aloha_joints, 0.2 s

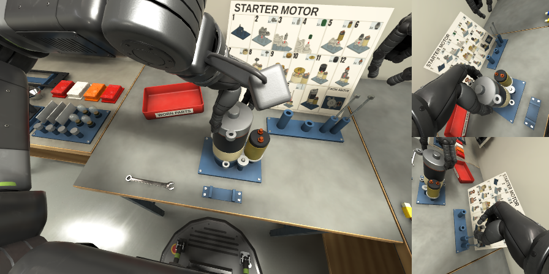R joints 112 66 -72 101 113 -83 -15, 462 -272 1063, 0 0 -100, 56 83 0, 7, tips 15 31 124, 16 62 126, 6 43 74, -10 41 66, -22 39 60. L joints 115 31 -75 129 83 -82 64, 358 2 1020, 1 1 -100, -79 61 0, 79, tips 15 2 124, 24 -92 125, 6 -92 125, -10 -43 56, -22 -41 50. Torso joints 197. Base. Camera 138 12 1268, 53 12 -84, 17 -98 -3
[2.015, 0.534, -1.307, 2.252, 1.451, -1.436, 1.121, 0.82, 0.015, 0.002, 0.124, 0.024, -0.092, 0.125, 0.006, -0.092, 0.125, -0.010, -0.043, 0.056, -0.022, -0.041, 0.050, 1.954, 1.154, -1.262, 1.757, 1.964, -1.443, -0.264, 0.07, 0.015, 0.031, 0.124, 0.016, 0.062, 0.126, 0.006, 0.043, 0.074, -0.010, 0.041, 0.066, -0.022, 0.039, 0.060, 0.197, 0.000, 0.000, 0.000]

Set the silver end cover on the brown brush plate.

[2.016, 0.534, -1.307, 2.251, 1.452, -1.437, 1.121, 0.93, 0.015, 0.010, 0.124, 0.024, -0.101, 0.125, 0.006, -0.101, 0.125, -0.010, -0.042, 0.060, -0.021, -0.039, 0.052, 1.954, 1.154, -1.262, 1.757, 1.964, -1.443, -0.264, 0.08, 0.015, 0.031, 0.124, 0.015, 0.062, 0.126, 0.006, 0.043, 0.074, -0.010, 0.041, 0.065, -0.022, 0.039, 0.060, 0.197, 0.000, 0.000, 0.000]
